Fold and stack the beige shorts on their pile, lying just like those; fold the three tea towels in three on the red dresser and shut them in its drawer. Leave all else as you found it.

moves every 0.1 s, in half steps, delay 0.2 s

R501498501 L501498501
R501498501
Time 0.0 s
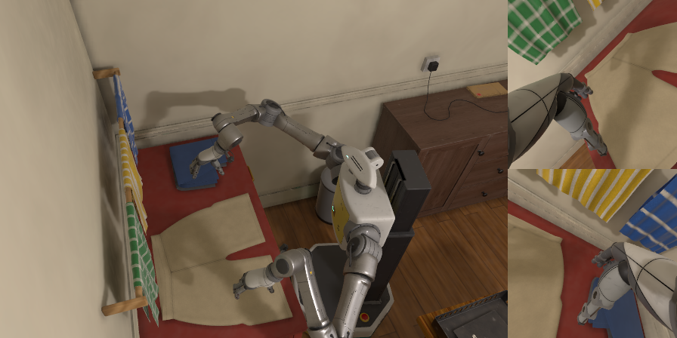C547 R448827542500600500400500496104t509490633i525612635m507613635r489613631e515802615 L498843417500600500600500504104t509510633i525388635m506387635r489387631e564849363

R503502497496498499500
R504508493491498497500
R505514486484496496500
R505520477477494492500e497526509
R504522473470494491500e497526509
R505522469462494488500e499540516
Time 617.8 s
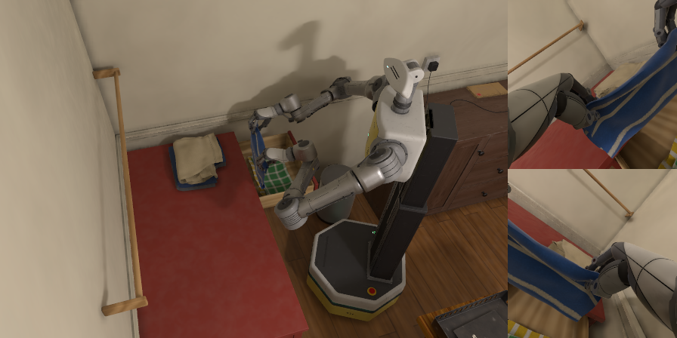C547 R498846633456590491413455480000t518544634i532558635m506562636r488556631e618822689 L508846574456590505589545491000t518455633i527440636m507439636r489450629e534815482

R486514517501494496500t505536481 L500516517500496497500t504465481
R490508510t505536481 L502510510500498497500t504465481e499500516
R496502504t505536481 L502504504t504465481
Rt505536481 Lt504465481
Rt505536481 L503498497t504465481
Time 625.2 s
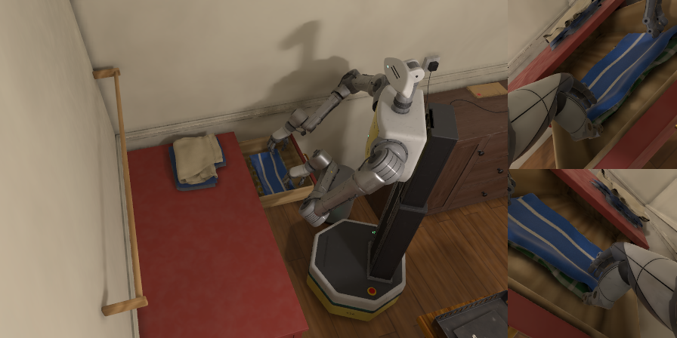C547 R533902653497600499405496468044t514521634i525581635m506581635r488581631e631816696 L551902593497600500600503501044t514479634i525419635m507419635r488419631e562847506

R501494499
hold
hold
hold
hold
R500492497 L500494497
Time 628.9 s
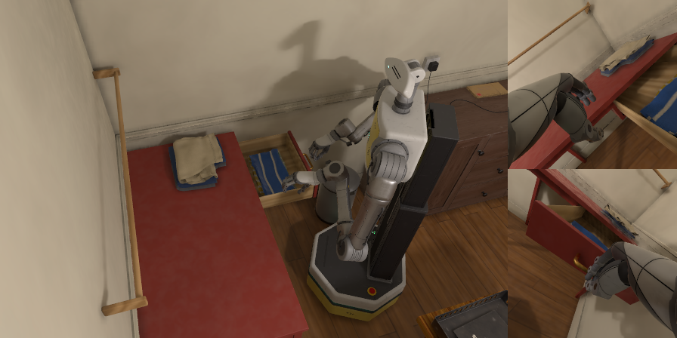C547 R584900636478597494407478472001t518544633i525561635m506562635r488563631e691823680 L542861549459591501591541498058t513486634i525412635m507412635r489411631e597858467

R501506499
hold
hold
R497498497t500499500
R493498496499500501500
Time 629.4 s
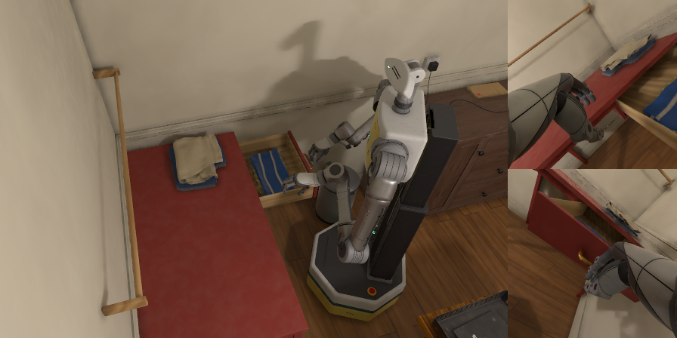C547 R584905636478597494407478472006t517540635i525562635m506562636r488563631e691826678 L542860547458591501591542497059t513486634i525412635m507412635r489411631e597858466

R486500495
R477500492500500503500m500502500
R469500489499500504500
R462500488497500506500m500507502
R456500485499500507500m501508503
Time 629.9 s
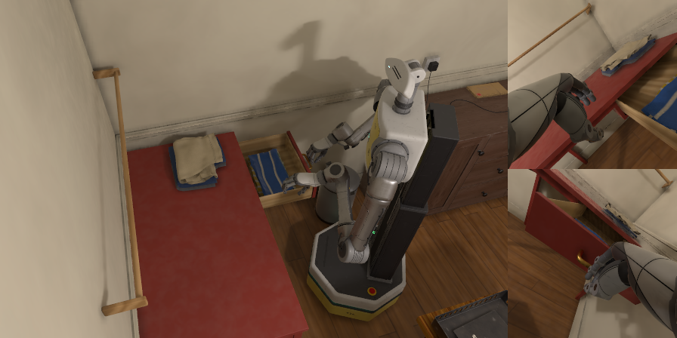C547 R581905635477597493407476472004t517539635i525562635m506556633r488563631e689828677 L542860547458591501591542497059t513486634i525412635m507412635r489411631e597858466

R452498484499500507500m501510504
R450498483497500509500m501510504
R450498483497500509500m501511504
R450498483499500507500
R450498483499500507500m500509503
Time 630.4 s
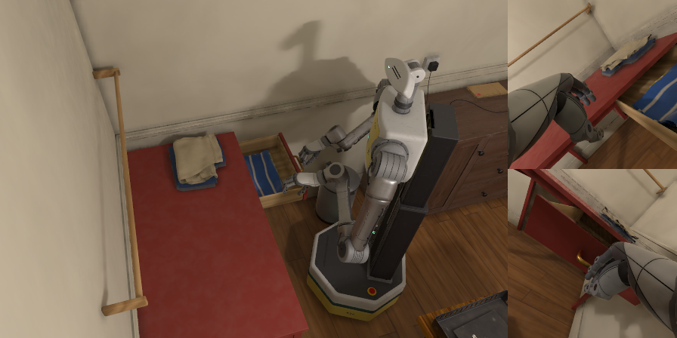C547 R569905631470595491409469473005t517539634i525562635m507559634r488563631e683835674 L542860548458591501591542497059t513486634i525412635m507412635r489411631e597858466

R450498483499500507500m500509503
R450498483499500507500m500508503
R449498484499498507500
R449498484497498506500
R452498484497500506500
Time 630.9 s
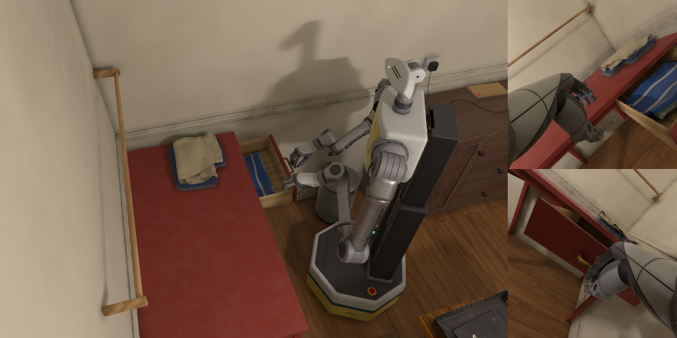C547 R556905627465593490411463474007t517539634i525562635m506563636r488563631e674843669 L542860547458591501591542497059t513486634i525412635m507412635r489411631e597858466

R450498483499500507500m500505502
R452498484499500507500
R449498484499500507500
R449500484499500507500m501504501
R449500484500500506500
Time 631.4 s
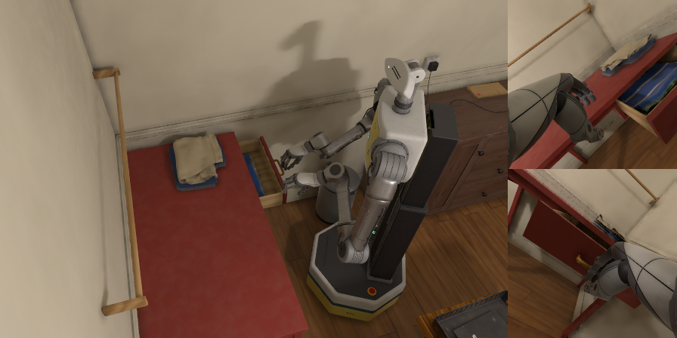C547 R543905623459590487413457474007t517539634i525562635m506563636r488563631e664849665 L542860547458591501591542497059t513486634i525412635m507412635r489411631e597858466

R452500484499500504500
R452500484497500506500
R450500483499500507500
R450500483500500506500m500505502
R450498483499500504500m500504502
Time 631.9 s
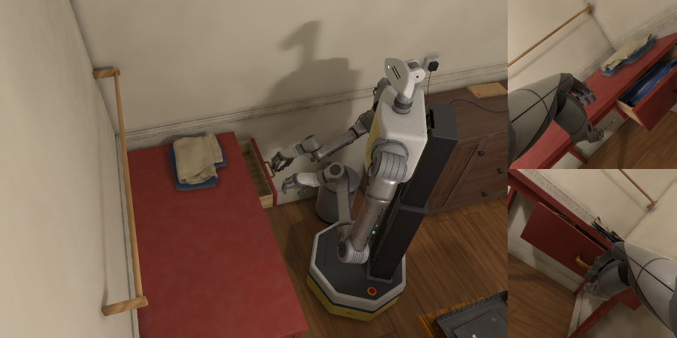C547 R529905619454588486416452475007t517539634i525562635m507562635r488563631e655854659 L542860547458591501591542497059t513486634i525412635m507412635r489411631e597858466

R450500483499500504500
R450500483499500504500
R452500484499500504500
R454500484500500506500
R459500485500500506500m500505501
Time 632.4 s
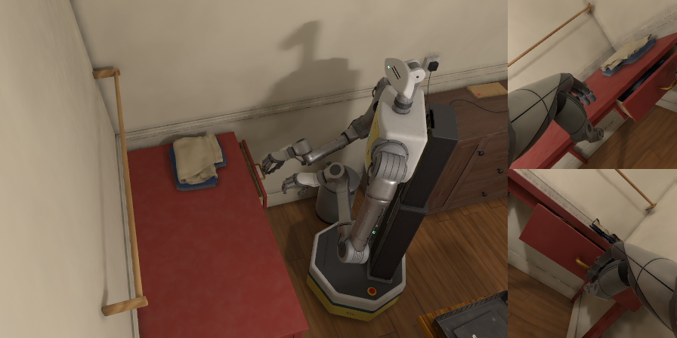C547 R516905615450585485418448476006t517539634i525562635m506562636r488563631e644857652 L542860547458591501591542497059t513486634i525412635m507412635r489411631e597858466

R464500488499500504500
R473500491
R481500493499500501500
R487500496
hold
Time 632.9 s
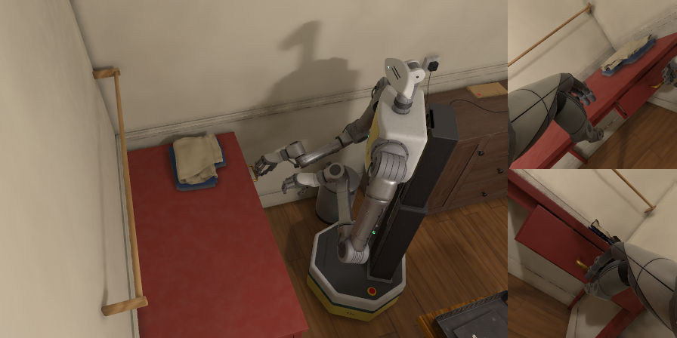C547 R507905612447583484420445476006t517539634i525562635m506562635r488563631e636859645 L542860547458591501591542497059t513486634i525412635m507412635r489411631e597858466

Rm501504502
hold
R499500499
hold
R496500496m500503501
R493500496
R490500496
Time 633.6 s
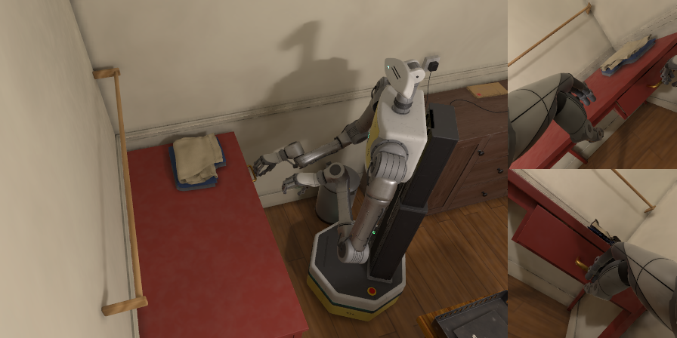C547 R506905612446583484420444477007t517539634i525562635m507562636r488563631e634860644 L542860547458591501591542497059t513486634i525412635m507412635r489411631e597858466

R489500495
R489500495
R490500496
R490500496
R491500497
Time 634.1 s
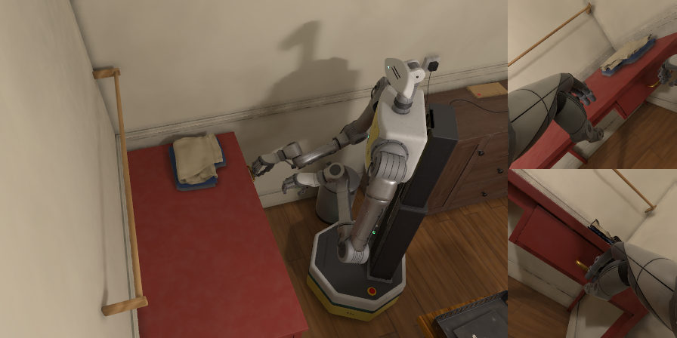C547 R503905611446583484420444477006t517539634i525562635m506562635r488563631e632860643 L542860547458591501591542497059t513486634i525412635m507412635r489411631e597858466

R494500497
hold
R497500497
Rm501505503
hold
Rm501506503
R499502499 Lt500501500i500499500m500499500r500499500
R501502499m500507503
R506502500t500499500i500501500m500508502r500501500
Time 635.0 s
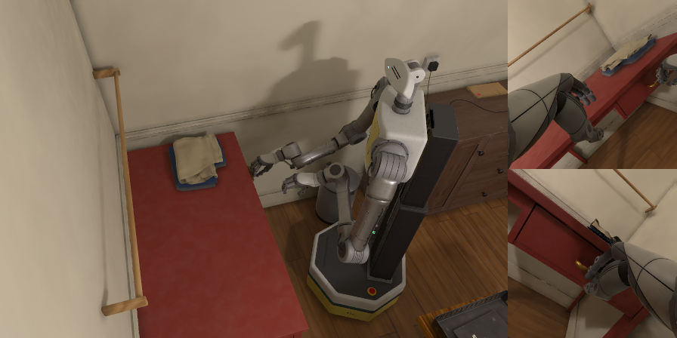C547 R502905611446583484421444477006t517539634i525562635m507560635r488563631e631860643 L542860547458591501591542497059t513486634i525412635m507412635r489411631e597858466

R513500501m500508502 Lt500502500i500498500m500499500r500499500
R518498504t500499500m500507501 L504498498
R526496508t499497500i500503500m500506500r500503500 Lt499504500i500496500m500497500r500497500
R531492508t500498500i500502500m500498499r500501500 Lt500501500i500499500m500499500r500499500
R536490509500502500500t499495500i500505500m500499499r500504500 L503498500t499504500i500496500m500496500r500496500
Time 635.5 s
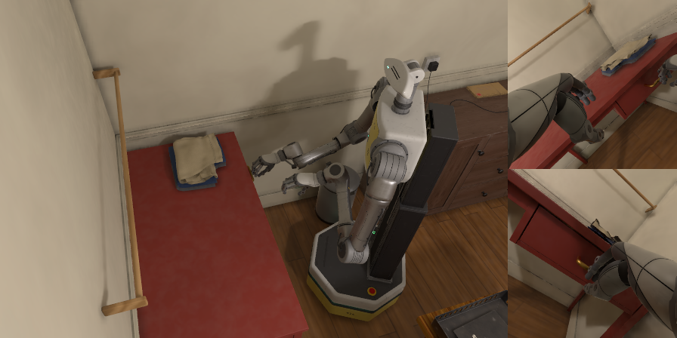C547 R504905612447583484420444476011t517538634i525563635m507568637r488564631e633860644 L542860547458591501591542498062t512488634i525410635m507410635r489410631e598858466

R537486508t500498500i500502500m500497499r500501500 L503496500t500501500i500499500m500499500r500499500
R537482508501502499500t499496500i500504500m500502499r500505500 L504496498t499504500i500496500m500495500r500495500
R538480506501504499500t500499500i500501500m500500499r500501500e532492522 Lt500501500i500499500m500499500r500499500
R537480505t499496500i500504500m500504500r500504500e532492522 L504498498t499504500i500496500m500496500r500496500
R535478503500502500500t500499500i500501500m500501500r500501500e530492518 L504496498t500501500i500499500m500499500r500499500
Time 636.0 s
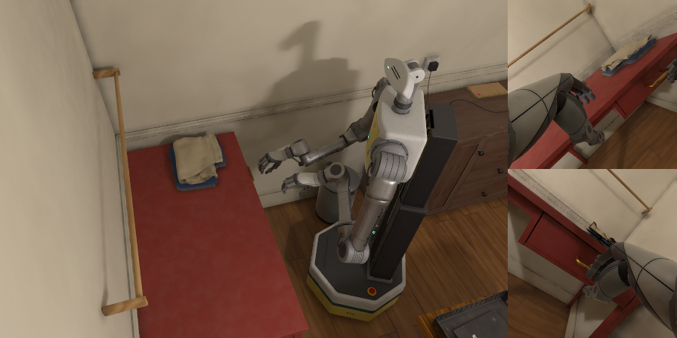C547 R514902614447584485420445478018t516533635i525568635m507568635r488568631e642859647 L543860547458591501591542497071t512492634i525406635m507406635r489405631e598858466

R534478505500502497500t499496500i500504500m500504500r500504500e530492518 L503496497t499504500i500496500m500496500r500496500
R534476505500502497500t500499500i500501500m500501500r500501500e529492516 L503496497t500501500i500499500m500499500r500499500
R533476504500504497500t499496500i500504500m500504500r500504500e527492518 Lt499504500i500496500m500496500r500496500
R533476504t500499500i500501500m500501500r500501500 L504496498t500501500i500499500m500499500r500499500
R533474504501502499500t499496500i500504500m500504500r500504500 L506496497t499505500i500496500m500495500r500496500
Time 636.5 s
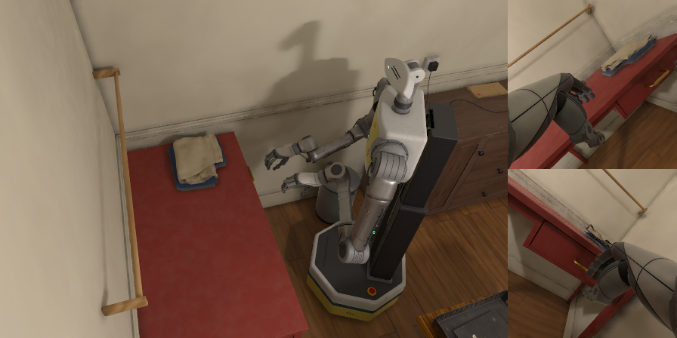C547 R523896616448585487418447480025t515530635i525571635m507571635r488572631e651857653 L543859547458591501591542497077t511496634i525402635m507402635r489402631e598858466

R533472504500504497500t500499500i500501500m500501500r500501500 Lt500502500i500499500m499499500r500499500
R531472502500504497500t499496500i500504500m500504500r500504500 L504498498t499504500i500496500m499495500r500495500
R530472501501502499500t500499500i500501500m500501500r500501500 L504496498t500501500i500498500m500498500r500498500
R528472499501502499500t499496500i500504500m500504500r500504500 L504496496t499504500i500495500m500495500r500495500
R525474499500502497500t500499500i500501500m500501500r500501500 L503496497t500502500i499498500m500499500r500498500
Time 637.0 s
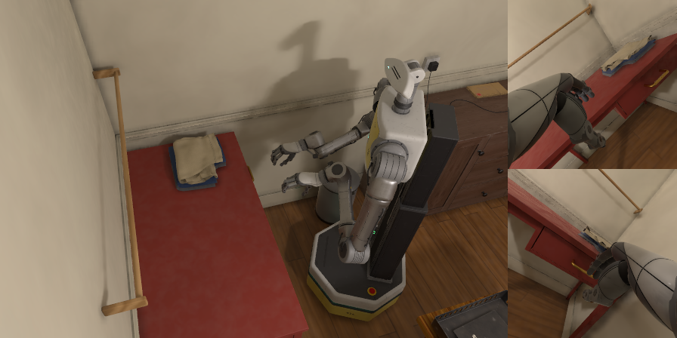C547 R532889617450586489416448482033t515526635i525576635m507576635r488576631e658854657 L544859547458591501591542497087t510500634i525398635m506398635r489397631e598858466

R520478500500502497500t499496500i500504500m500504500r500504500 L504496498t499505500i499496500m500496500r500495500
R516482501501502499500t500499500i501500500m499500500r501500500 Lt500502500i500499500m500498500r500498500
R511486500t499496500i500503500m500503500r500504500 Lt499504500i500495500m500495500r500495500
R507490498t499494500i500506500m500506500r500506500 Lt499505499i500496500m500494500r500495500e514504503
R504494498t499491499i500509500m500510500r500510500 L503498497i500496499r500495500
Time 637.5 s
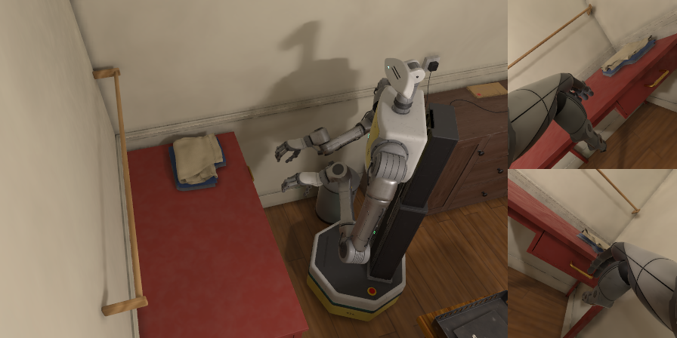C547 R537883617451587491415450484040t514523635i525579635m506579635r489579631e662851661 L545858546458591501591542497096t509505634i525393635m506393635r489392631e599858466

Rt498489499i500511500m500511500r500511500
Rt498489500i500511500m500511500r500511500
Rt498489500i500511500m500511500r500511500
Rt498489500i500511500m500511500r500511500
Rt498489500i500511500m500511500r500511500
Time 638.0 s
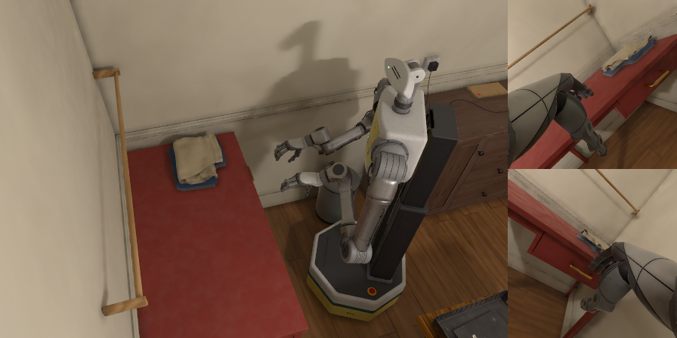C547 R538883617451587491415450484068t512509634i525593635m506593636r488594631e663851661 L545858546458591501591542497104t509510633i525392636m506387635r489387631e601859466

Rt498489500i500510500m500510500r500510500
Ri500507500
hold
hold
hold
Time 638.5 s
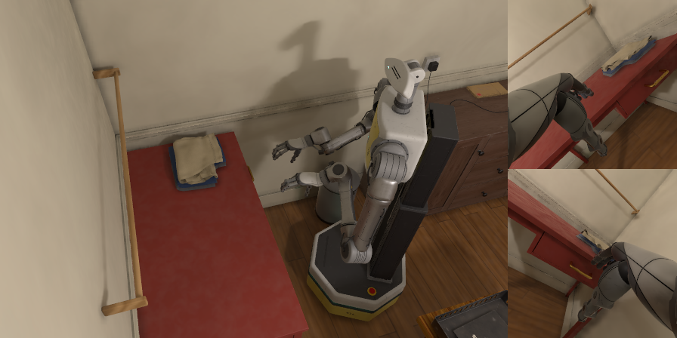C547 R538883617451587491415450484099t509493634i525609635m507608636r488609631e663851661 L545858546458591501591542497104t509510633i525393636m506387635r489387631e601859466

hold
hold
hold
hold
hold
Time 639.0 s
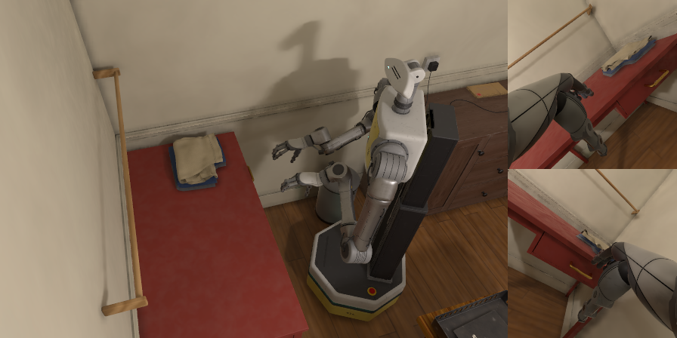C547 R538883617451587491415450484099t509493634i525609636m507608636r488609631e663851661 L545858546458591501591542497104t509510633i525393636m506387635r489387631e601859466

hold
hold
hold
hold
hold
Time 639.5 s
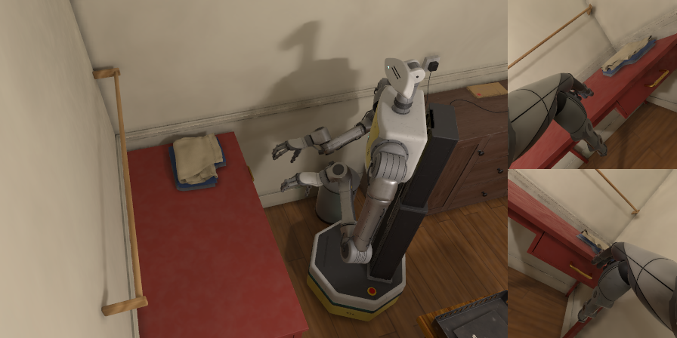C547 R538883617451587491415450484099t509493634i525609636m507608636r488609631e663851661 L545858546458591501591542497104t509510633i525393636m506387635r489387631e601859466

done
